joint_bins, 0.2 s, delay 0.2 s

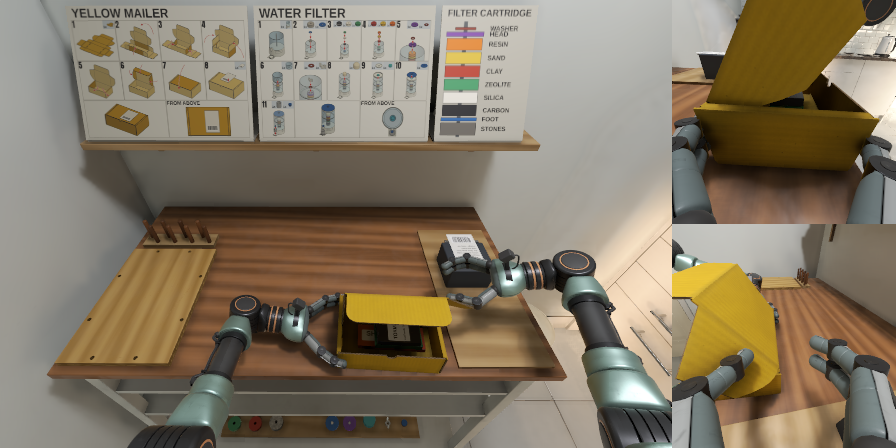R joints 27 29 61 96 -93 -5, 570 -267 1004, 17 92 -34, 99 -16 7, 61, tips 0 -42 144, 12 36 147, -12 36 147. L joints 22 -3 53 77 -88 -15, 509 -19 902, -4 -98 -19, -100 4 0, 126, tips 0 83 139, 12 -82 140, -12 -82 141. Torso joints 793. Base. Head 0 41. Camera 138 -1 1563, 75 0 -66, 0 -100 0

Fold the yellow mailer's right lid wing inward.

128 133 137 137 129 181 145 128 127 128 128 130 128 128 130 128 128 128 128 128 128 128 255 128 128 128 128 128 128 128 128 128 128 128 128 128 128 128
